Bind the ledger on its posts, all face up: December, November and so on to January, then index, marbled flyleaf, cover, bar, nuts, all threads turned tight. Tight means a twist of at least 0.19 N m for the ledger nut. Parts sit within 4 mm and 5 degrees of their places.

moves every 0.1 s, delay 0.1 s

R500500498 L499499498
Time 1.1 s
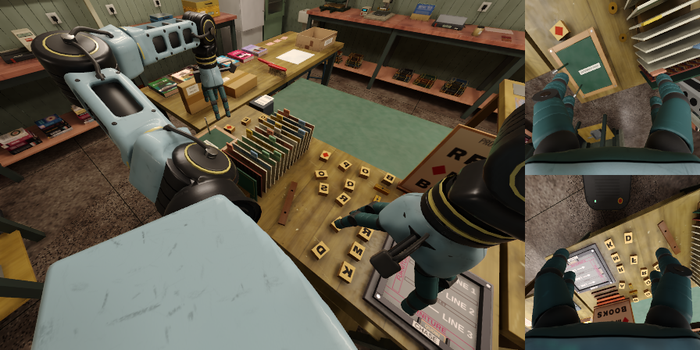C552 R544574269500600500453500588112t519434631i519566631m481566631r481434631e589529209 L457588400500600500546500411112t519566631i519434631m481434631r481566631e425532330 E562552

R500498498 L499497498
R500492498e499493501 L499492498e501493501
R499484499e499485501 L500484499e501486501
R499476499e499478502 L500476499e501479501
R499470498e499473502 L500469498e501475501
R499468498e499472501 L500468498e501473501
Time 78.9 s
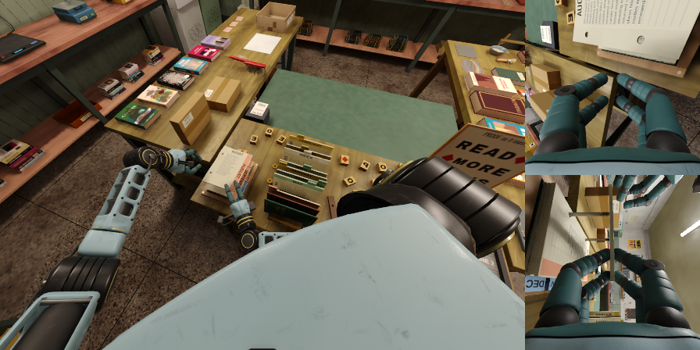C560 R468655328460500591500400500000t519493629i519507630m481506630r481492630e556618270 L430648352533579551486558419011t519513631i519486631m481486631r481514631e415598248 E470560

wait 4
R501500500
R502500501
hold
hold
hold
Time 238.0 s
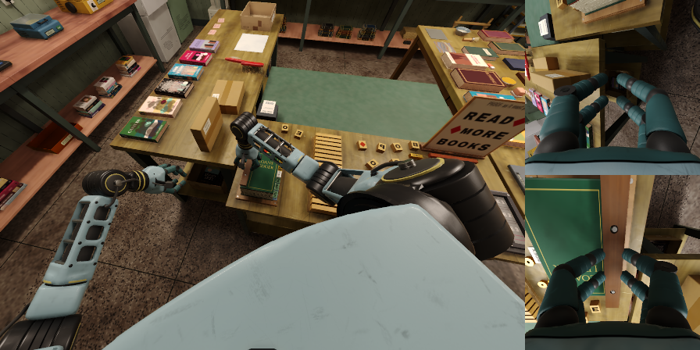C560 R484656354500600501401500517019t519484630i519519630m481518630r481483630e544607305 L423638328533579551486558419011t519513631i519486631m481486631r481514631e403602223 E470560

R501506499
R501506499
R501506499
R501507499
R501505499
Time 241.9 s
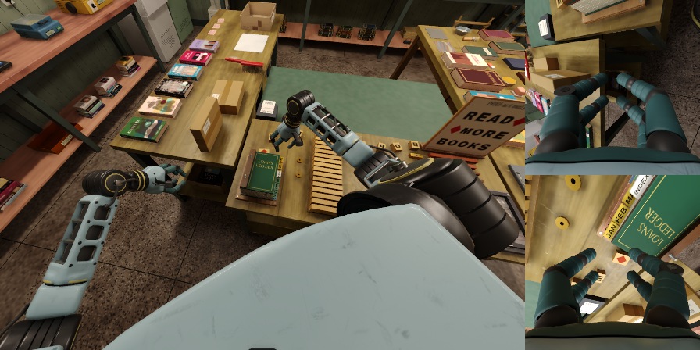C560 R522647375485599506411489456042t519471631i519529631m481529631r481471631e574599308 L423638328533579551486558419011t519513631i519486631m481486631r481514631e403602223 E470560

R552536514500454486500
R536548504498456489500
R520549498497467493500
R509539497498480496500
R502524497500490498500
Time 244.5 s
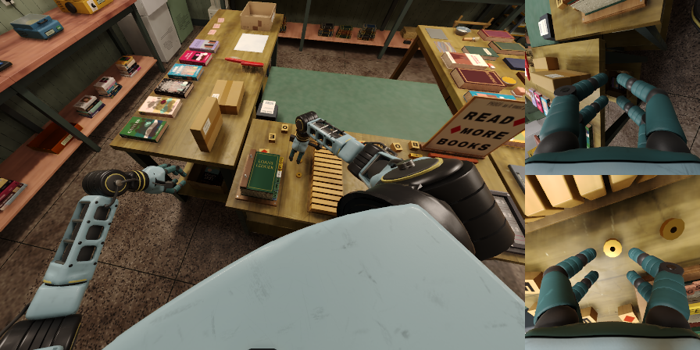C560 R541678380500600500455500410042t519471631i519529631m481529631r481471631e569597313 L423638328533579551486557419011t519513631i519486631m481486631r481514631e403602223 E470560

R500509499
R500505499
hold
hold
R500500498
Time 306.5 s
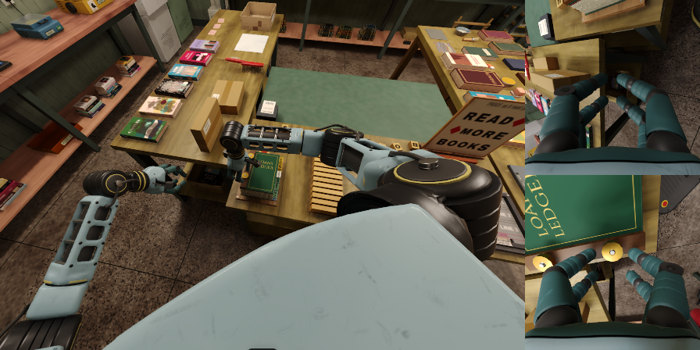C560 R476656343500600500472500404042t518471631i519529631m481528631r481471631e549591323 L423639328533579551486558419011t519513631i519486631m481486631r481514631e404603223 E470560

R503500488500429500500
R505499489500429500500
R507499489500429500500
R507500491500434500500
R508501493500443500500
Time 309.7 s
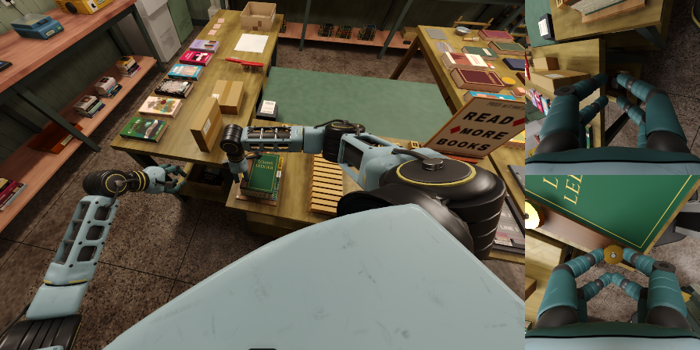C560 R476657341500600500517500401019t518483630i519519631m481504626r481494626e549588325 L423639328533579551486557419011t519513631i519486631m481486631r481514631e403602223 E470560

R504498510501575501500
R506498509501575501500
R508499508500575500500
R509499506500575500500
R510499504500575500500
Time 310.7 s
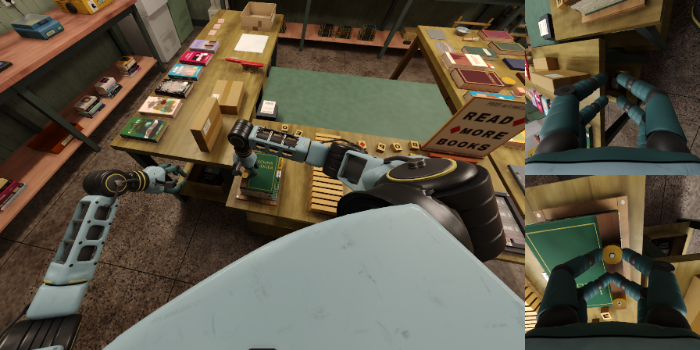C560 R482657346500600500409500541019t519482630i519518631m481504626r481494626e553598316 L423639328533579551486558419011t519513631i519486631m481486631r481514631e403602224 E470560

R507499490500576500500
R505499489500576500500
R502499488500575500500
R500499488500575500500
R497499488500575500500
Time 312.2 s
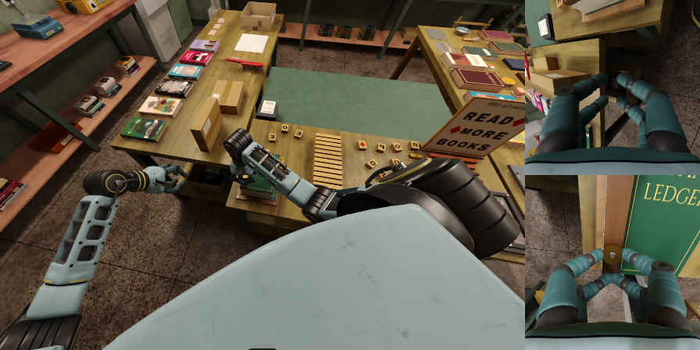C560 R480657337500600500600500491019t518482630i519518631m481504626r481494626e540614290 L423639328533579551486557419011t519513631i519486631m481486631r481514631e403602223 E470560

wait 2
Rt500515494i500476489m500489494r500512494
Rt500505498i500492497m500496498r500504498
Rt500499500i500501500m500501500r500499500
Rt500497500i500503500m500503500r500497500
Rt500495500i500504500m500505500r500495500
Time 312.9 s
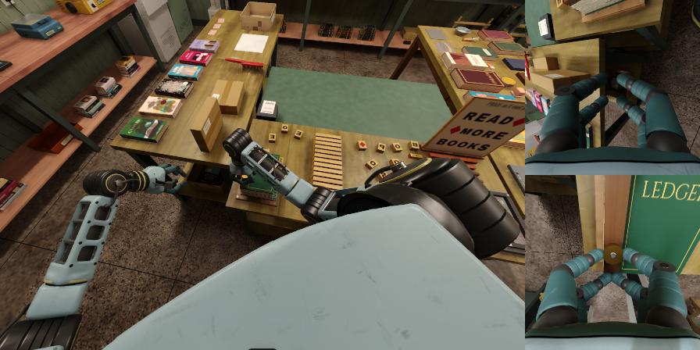C560 R480657337500600500599500488023t518481630i519521631m481506626r481492627e539614290 L423639328533579551486557419011t519513631i519486631m481486631r481514631e403602223 E470560

Rt500488500i500509499m500517503r500485502
Rt500492501i500509499m500518504r500484504
Ri500506500m500516504r500485504
Ri500502500m500510502
Rm500506501r500495501
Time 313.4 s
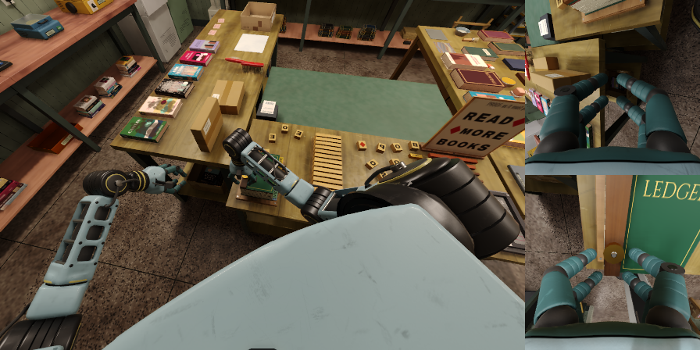C560 R480657337500600500599500488042t518471631i519530631m481524630r481475630e539614290 L423639328533579551486558419011t519513631i519486631m481486631r481514631e404603223 E470560

Ri500499500
R502499499500498500500r500498500
R502499499500495500500
R503498499500487500500
R505497499500476500500
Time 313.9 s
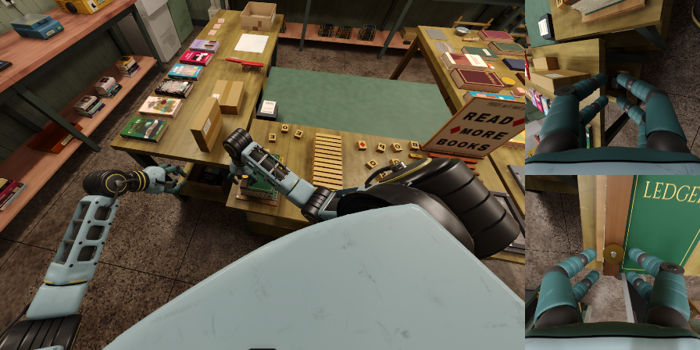C560 R480657337500600500600500492042t518471631i519529631m481528631r481472631e540614290 L423639328533579551486558419011t519513631i519486631m481486631r481514631e404602223 E470560

R507497500500461500500
R509498502500448500500m500501500
R510499503500439500500e524490526
R510499505500434500500
R510499507500431500500
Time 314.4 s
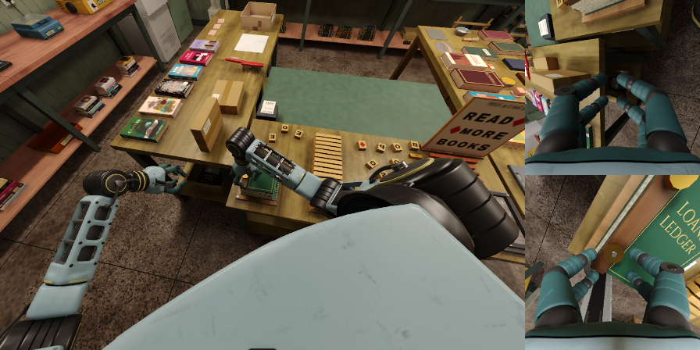C560 R483656338500600501584500554041t518471631i519529631m481528631r481471631e546613296 L423639328533579551486558419011t519513631i519486631m481486631r481514631e404602223 E470560

R508500508500430500500
R506500509499430500500
R503499510500430500500
R501499511500430500500
R499499511500430500500
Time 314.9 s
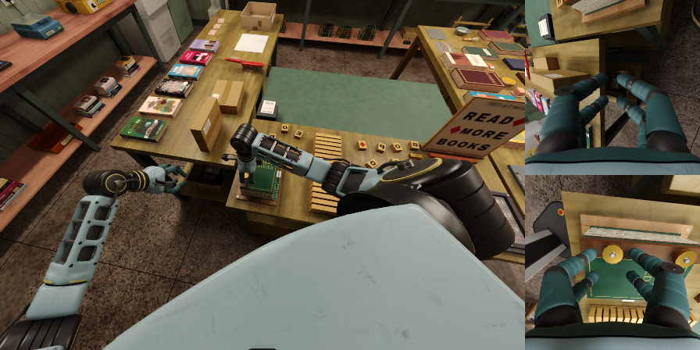C560 R485656341500600501499499600041t518471631i519529631m481529631r481471631e553606307 L423639328533579551486558419011t519513631i519486631m481486631r481514631e403602223 E470560

R497499510500430500500
R494499509500430500500
R492499507500430500500
R491499506500430500500
R490499503500430500500
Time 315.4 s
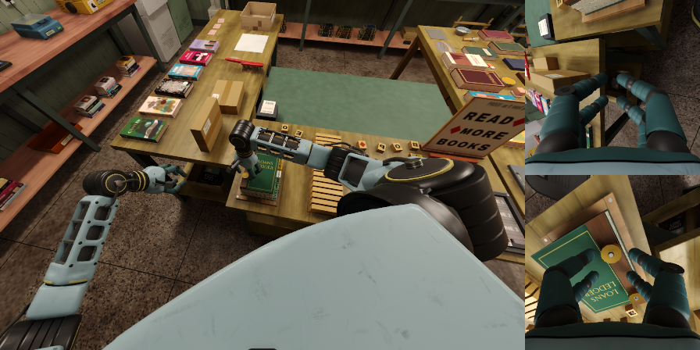C560 R483656345500600501415499552041t518471631i519529631m481529631r481471631e554599315 L423639328533579551486558419011t519513631i519486631m481486631r481514631e403602223 E470560

R489499501500429500500
R489499498500429500500
R490499496500429500500
R491499494500430500500
R492499492500430500500
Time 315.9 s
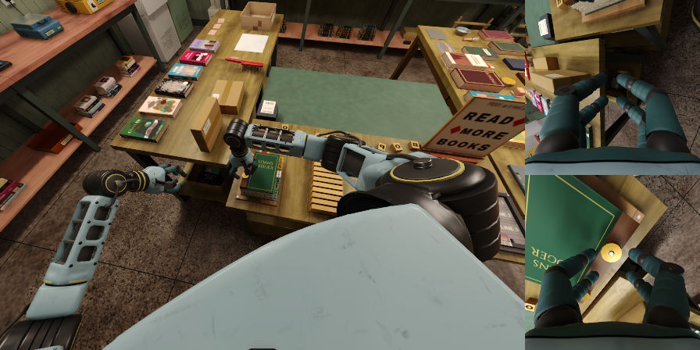C560 R478656346500600500411500454041t518471631i519529631m481529631r481471631e551594321 L423639328533579551486558419011t519513631i519486631m481486631r481514631e403602223 E470560

R493499490500430500500
R495499489500430500500
R497499489500430500500
R500499489500430500500e500487509
R502499488500429500500
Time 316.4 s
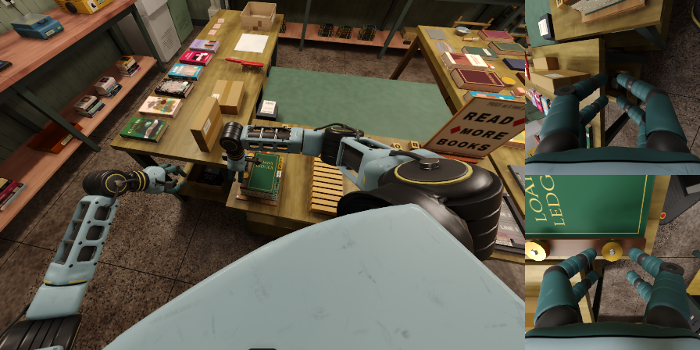C560 R475656342500600500492500400041t518471631i519529631m481529631r481471631e550590324 L423639328533579551486558419011t519513631i519486631m481486631r481514631e403602223 E470560

R504499489501431500500
R505500490500438500500
R506502492500449500500
R505502495500464500500
R504502496500477500500
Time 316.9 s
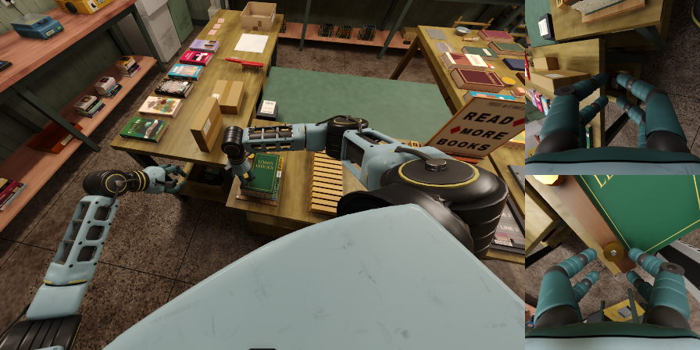C560 R477656338500600500573500431041t518471631i519529631m481529631r481471631e551585327 L423639328533579551486558419011t519513631i519486631m481486631r481514631e403603223 E470560

R502500498500488500500
hold
hold
hold
Rt500506500i500494500m500495500r500505500
Rt500512500i500488500m500489500r500511500
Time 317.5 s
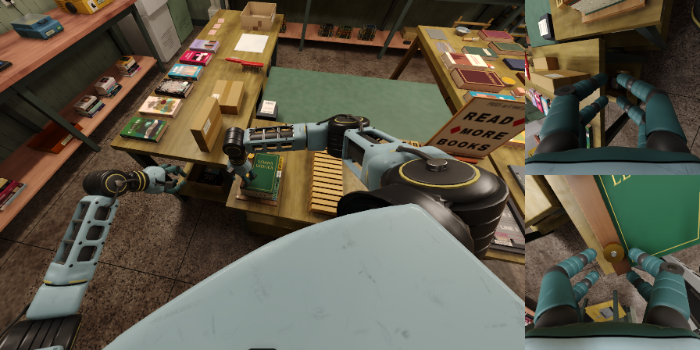C560 R478657337500600500582500443041t518471631i519529631m481529631r481471631e552585327 L423639328533579551486558419011t519513631i519486631m481486631r481514631e403602223 E470560

Rt500512500i500488500m500489500r500511500
Rt500505500i500489500m500489500r500511500
Ri500501500m500496501r500504501
Rm500496500r500504500
Rt500507498i500490497m500495498r500505498
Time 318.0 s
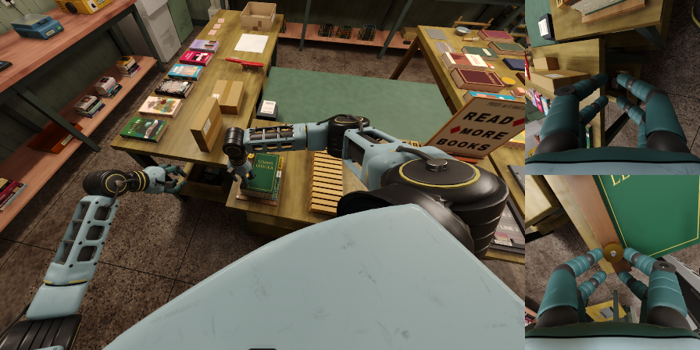C560 R477657337500600500582500443025t518480632i519521632m481516631r481484631e552585327 L423639328533579551486558419011t519513631i519486631m481486631r481514631e403602223 E470560

Rt500514495i500477492m500484493r500516493
Rt500520491i500467485m500476487r500525486
Rt500521491i500466484m500478488r500523487
Rt500521491i500466483
R501499499500501500500
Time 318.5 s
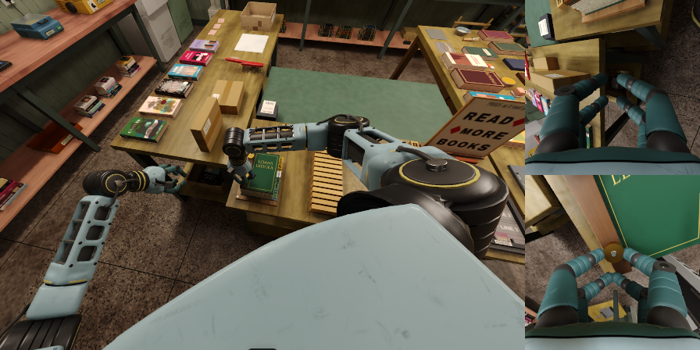C560 R477657337500600500582500443021t518483631i519520632m481506627r481495627e552585327 L423639328533579551486558419011t519513631i519486631m481486631r481514631e403602223 E470560

R500499500500504500500
R499499501500513500500
R498499502500524500500
R496499504500539500500
R496500506500552500500t501518493i500470486m500487493r500513493
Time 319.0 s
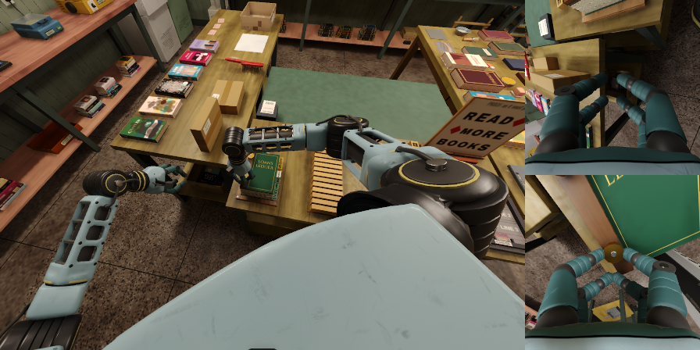C560 R477657338500600500575500433020t518483631i519520632m481506627r481495627e551585327 L423639328533579551486558419011t519513631i519486631m481486631r481514631e403602223 E470560

R496500508501563500500t501516494i500474488m500490495r500510495
R497499509501570500500t500518492i500471486m500487493r500513493
R500499510500574500500t500520491i500468484m500484491r500516491
R502499510500576501500t500521491i500467483m500483490r500517490
R505500510500576500500
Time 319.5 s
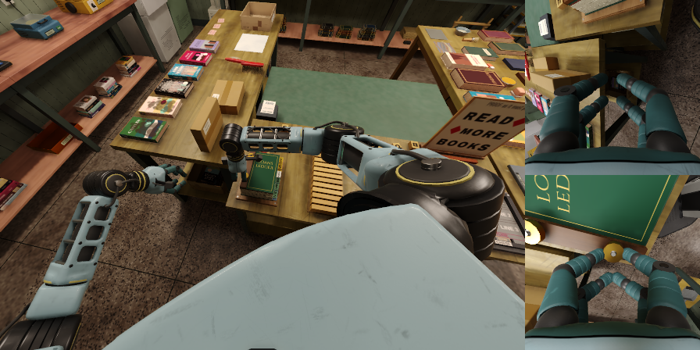C560 R476657342500600500496500400020t518483631i519519631m481506627r481495627e549589324 L423639328533579551486557419011t519513631i519486631m481486631r481514631e403602223 E470560

R507500508500576500500
R508500506500576500500
R510499504500576500500
R511499502501576500500e506510491
R511500499501576500500e507510490
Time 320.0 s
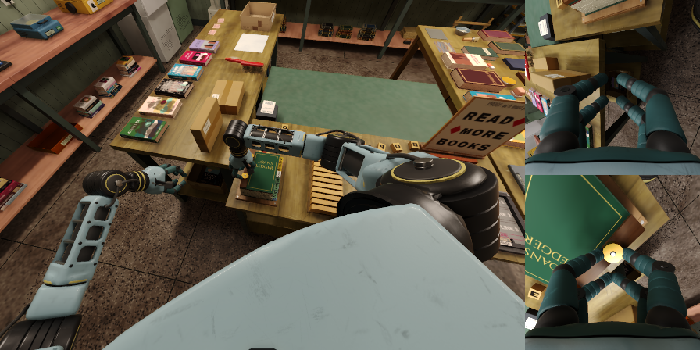C560 R478657346500600500409500458020t518483631i519519631m481505627r481495627e550594320 L423639328533579551486557419011t519513631i519486631m481486631r481514631e403602223 E470560

R511500497500576500500
R510500494500576501500
R509500492500576501500
R507500490500576500500
R505500489500576500500
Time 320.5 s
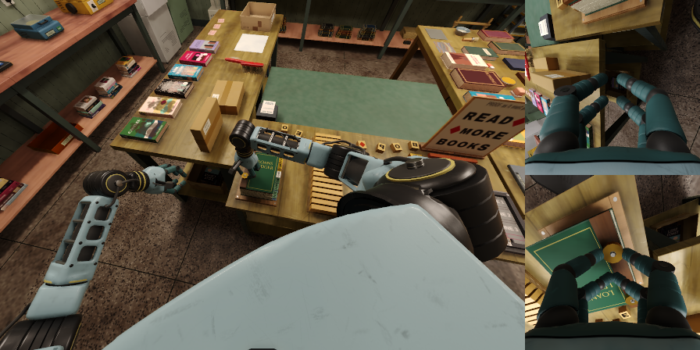C560 R483657345500600500421500561020t518483631i519519631m481505627r481495627e554599315 L423639328533579551486557419011t519513631i519486631m481486631r481514631e403603223 E470560

R503500488500576500500
R500500487500576500500
R498500488500577500500
R495500488500577500500
R494500489500575500500e483516475
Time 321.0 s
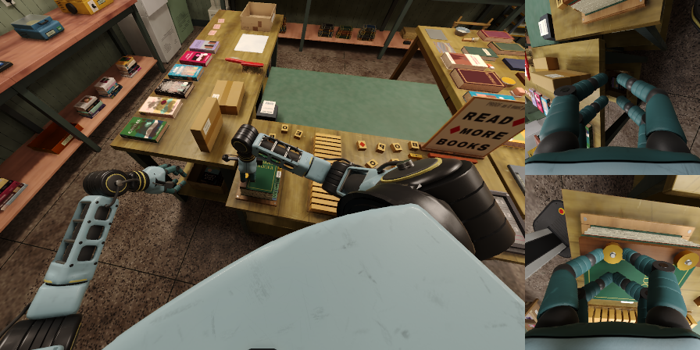C560 R485657341500600500518500598019t518483631i519519631m481505627r481495627e553607306 L423639328533579551486558419011t519513631i519486631m481486631r481514631e403603224 E470560

R493500491501565500500
R493500494500554500500
R493500495500546500500
R494500496500543500500
R493500497500542500500
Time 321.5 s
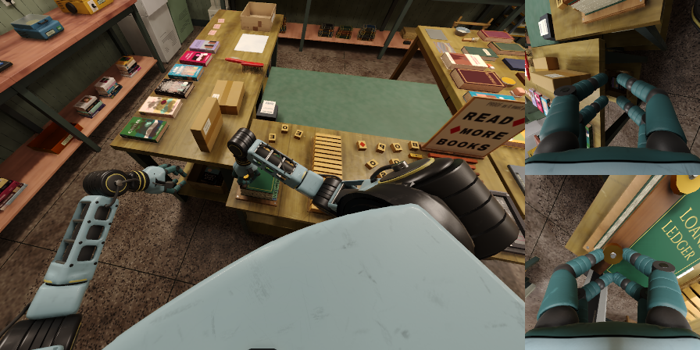C560 R482657337499600500589501546019t518483631i519519631m481505627r481495627e547613296 L423639328533579551486558419011t519513631i519486631m481486631r481514631e403602224 E470560

R493500498500541500500
R493500498500541500500
R494500499500539500500e483502489
R495500499500528500500
hold
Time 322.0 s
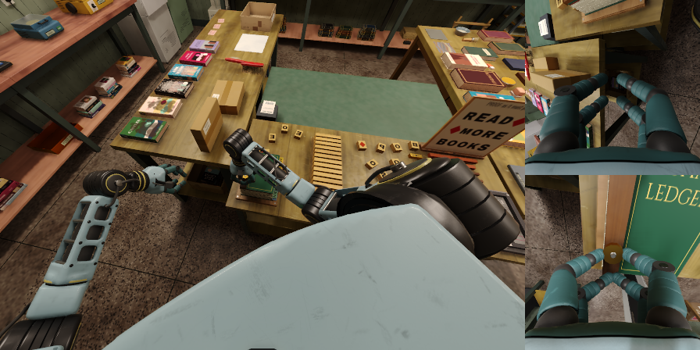C560 R480657337500600500599500488019t518483631i519519631m481505627r481495627e539615290 L423639328533579551486557419011t519513631i519486631m481486631r481514631e403603223 E470560

hold
R501499499500500500500
hold
hold
hold
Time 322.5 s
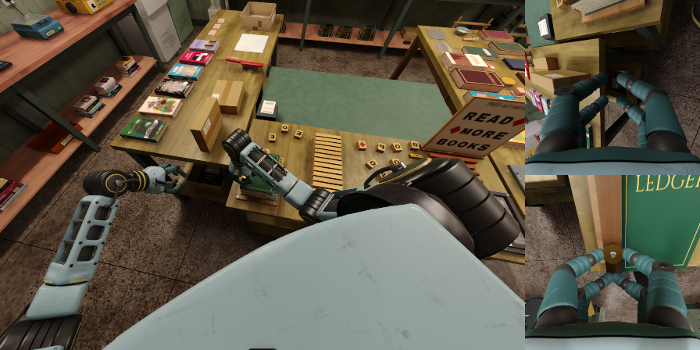C560 R479657337500600500597500476019t518483631i519519631m481505627r481495627e538615289 L423639328533579551486557419011t519513631i519486631m481486631r481514631e403602223 E470560

hold
Rt501520491i500470485m500484491r500516491
Rt500510496i500485494m500492496r500508496
Rt500499500i500501500m500501500r500499500
Rt500498500i500502500m500502500r500498500
Rt500496500i500504500m500504500r500496500
Rt500489500i500511500m500515502r500485502
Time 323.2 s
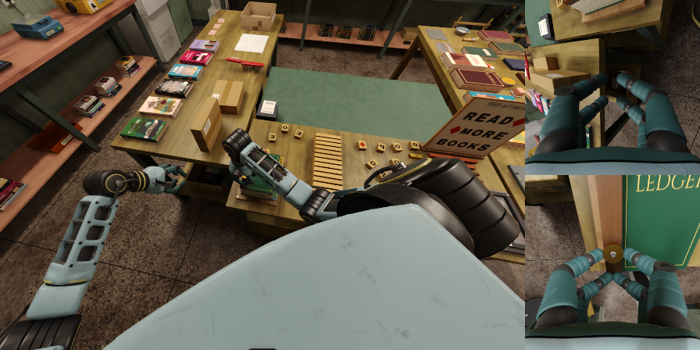C560 R479657337500600500597500476024t518481631i519521631m481508627r481493627e538615289 L423639328533579551486558419011t519513631i519486631m481486631r481514631e404602223 E470560

Rt500488500m500517503r500482503
Rt500493500i500506500m500516503r500484503
Ri500501500m500511502r500489502
hold
Rr500496501
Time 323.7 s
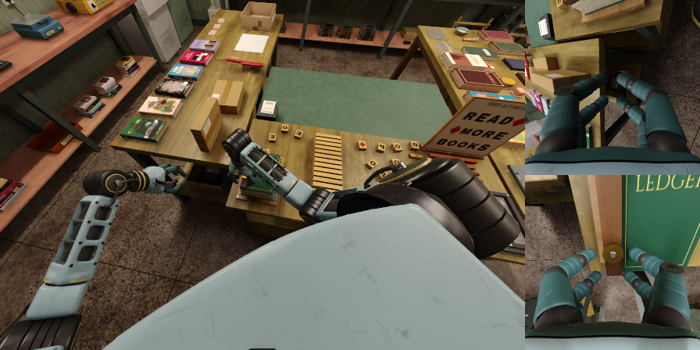C560 R479657337500600500597500476043t518470631i519530631m481526630r481474630e538615289 L423639328533579551486558419011t519513631i519486631m481486631r481514631e404602223 E470560

R501500499500499500500
R501500499500498500500
R502499499500491500500
R504497499500481500500
R506497499500467500500
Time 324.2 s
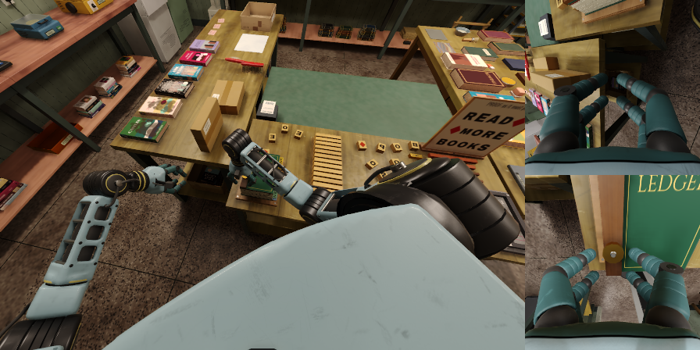C560 R479657337500600500598500481043t518470631i519529631m481528631r481471631e538615289 L423639328533579551486558419011t519513631i519486631m481486631r481514631e404602223 E470560

R509498500500453500500
R510499501500445500500
R510499503500443500500e523491523
R509499504500444501500e522490524
R508499505500446500500e519488523
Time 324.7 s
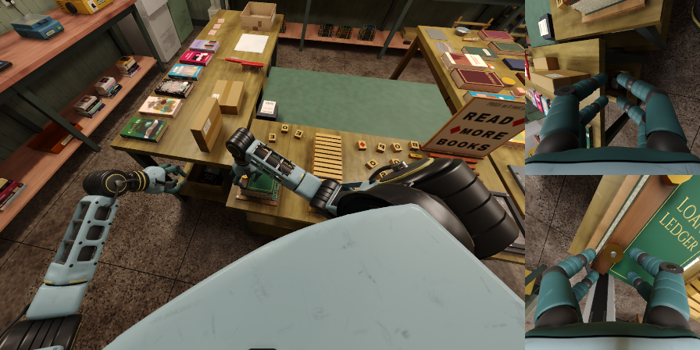C560 R482656337500600501588500548043t518471631i519529631m481528631r481471631e546613295 L423639328533579551486558419011t519513631i519486631m481486631r481514631e403603223 E470560

R507501505500449500500
R506501505500453500500
R505502504499462500500
R503501503499473500500
R502501502499484500500
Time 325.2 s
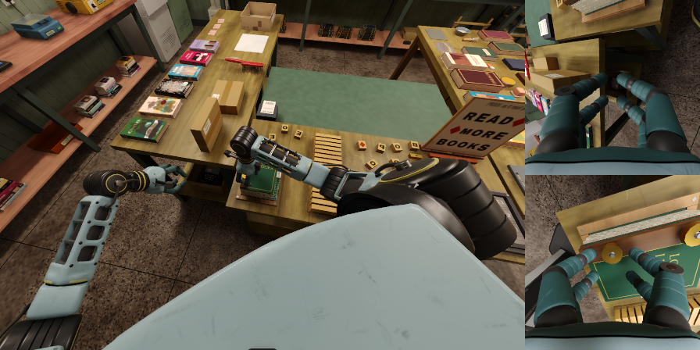C560 R485657340500600500538500593043t518471631i519529631m481528631r481471631e552609303 L423639328533579551486558419011t519513631i519486631m481486631r481514631e403603223 E470560

R501500501
hold
hold
Rt501501500i500498500m500500501r500501500
Rt501512500i500487500m500489501r500512500
hold
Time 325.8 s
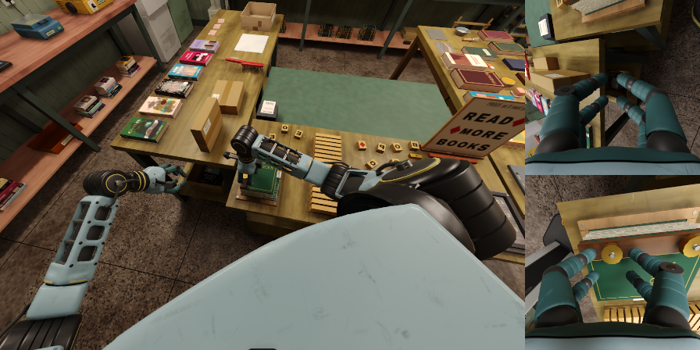C560 R485657340500600500529500596041t518471631i519528632m481528631r481472631e553608305 L423639328533579551486558419011t519513631i519486631m481486631r481514631e404603223 E470560

Rt500512500i500487500m500487500r500513500
Rt500505499i500492498m500492498r500508498
Rt500516493i500475488m500477489r500523489
Rt500526486i500461475m500465477r500534477
Rt500529483i500457469m500466474r500534474
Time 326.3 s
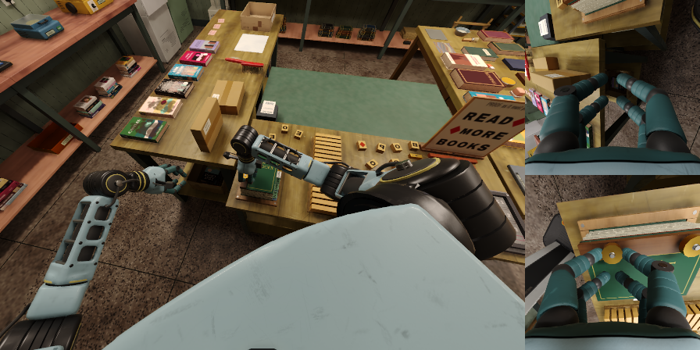C560 R485658340500600500529500596020t519482631i519518631m481507627r481494627e553608305 L423639328533579551486558419011t519513631i519486631m481486631r481514631e403603223 E470560

R500499499501502500500t500531482i500456468m500470477r500530477
R500499498501506501500t500531483i500456468r500529478
R500499497500512501500
R499499497500516501500
R499498496500520500500
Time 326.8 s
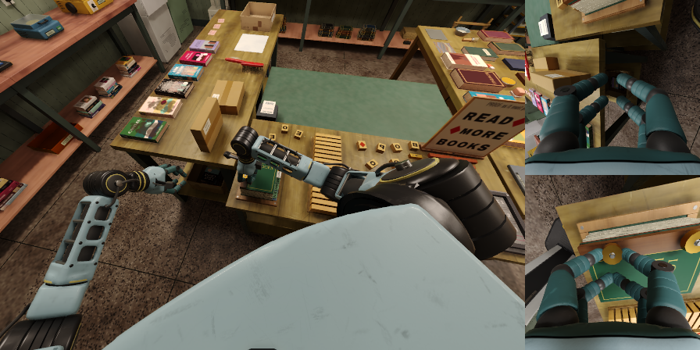C560 R485658340500600500536500593019t519482630i519517631m481505626r481495626e553608304 L423639328533579551486558419011t519513631i519486631m481486631r481514631e403603223 E470560

R499498496500522500500
R498499496500523500500
R498499496500523500500
R498498496500523500500
R498498496500522500500
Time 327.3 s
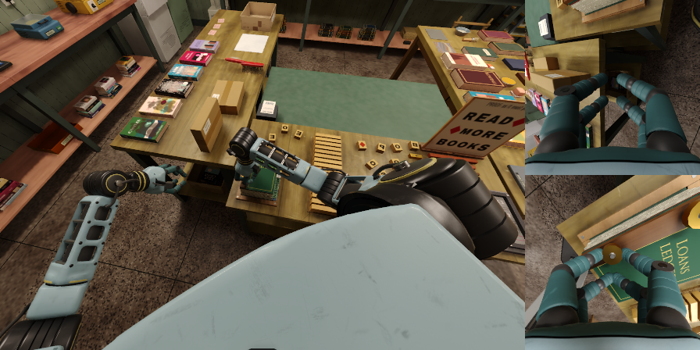C560 R484658338500600500563500578019t519482630i519517631m481505626r481495626e550610301 L423639328533579551486558419011t519513631i519486631m481486631r481514631e403603223 E470560

R498498497500522500500
R498499497500522501500e494503495
R497499497500523501500
R497498497500520501500
R498498497500515500500
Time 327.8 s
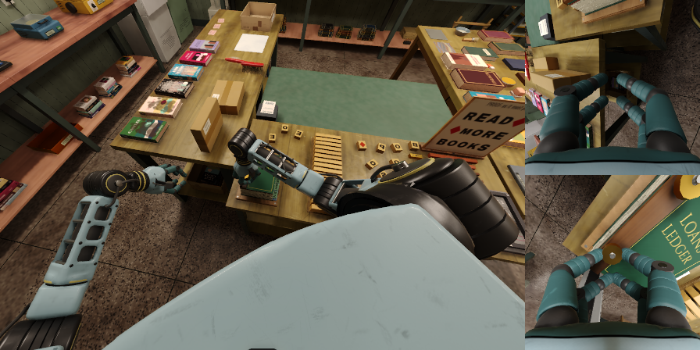C560 R483658338500600500584500554019t519482630i519517631m481505626r481495626e548612297 L423639328533579551486558419011t519513631i519486631m481486631r481514631e403603223 E470560

R498498498500511500500
R499498498500508500500
R499499498501508500500
R499499498501507500500
R498498498500510500500
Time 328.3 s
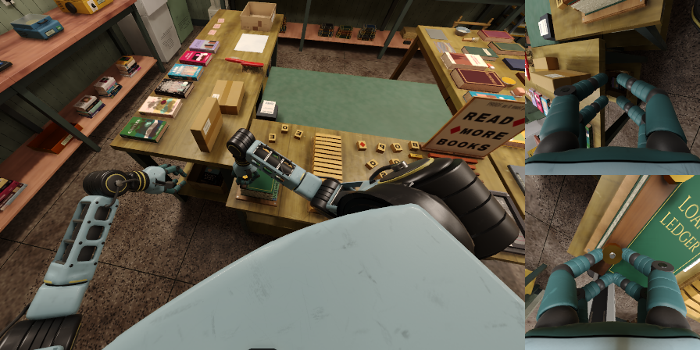C560 R482658337500600500592500540019t519482630i519517631m481505626r481495626e546613295 L423639328533579551486557419011t519513631i519486631m481486631r481514631e403602223 E470560

R498498498500515501500
R497498498500520501500
R497498498500522501500
R496498498500523500500
R496498498500523500500
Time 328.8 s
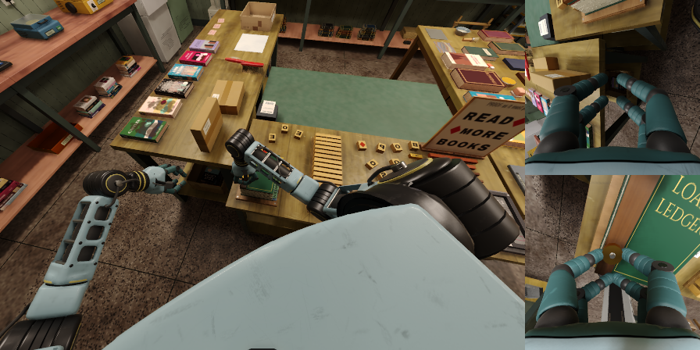C560 R481657337500600500599500517019t518482630i519518631m481505626r481495626e543614293 L423639328533579551486557419011t519513631i519486631m481486631r481514631e403602223 E470560

R497499498501520500500
R501499499500499500500
Ri499455467
hold
hold
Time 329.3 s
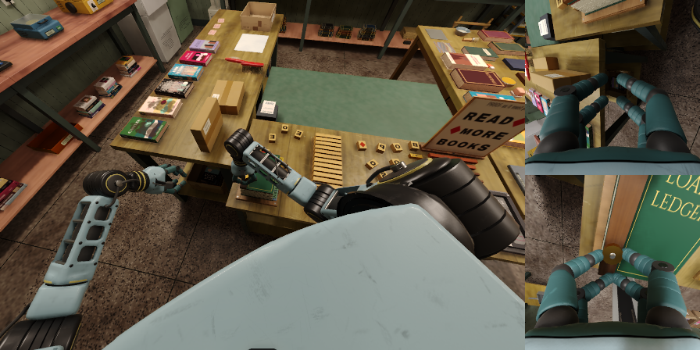C560 R481658337500600499600500509019t517482630i519518631m481505626r481495626e542614291 L423639328533579551486558419011t519513631i519486631m481486631r481514631e403603223 E470560

hold
R500499499t501528486i499458471m500473480r500527481
Rt501513495i499478491m500487493r500513493
Rt500499500i500501500m500501500r500499500
Rt500497500i500503500m500502500r500498500
Rt500496500i500504500m500504500r500496500
Rt500489500i500509499m500515502r500485502
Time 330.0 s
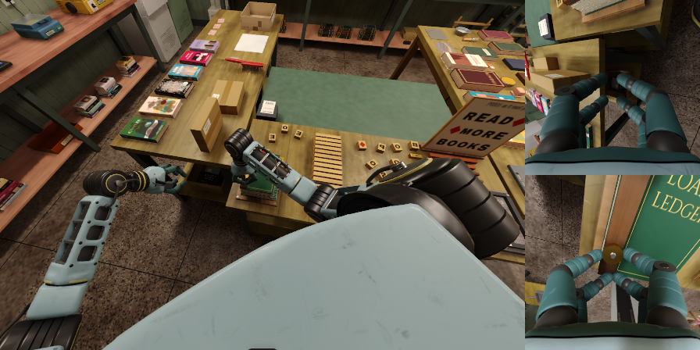C560 R481657337500600499600500509025t518480630i519521632m481507627r481493627e542614292 L423639328533579551486558419011t519513631i519486631m481486631r481514631e403603223 E470560

Rt501490500i500510499m500517503r500483503
Rt501494501i500506500m500516504r500484504
Ri500502500m500511503r500489503
Rr500493502
hold
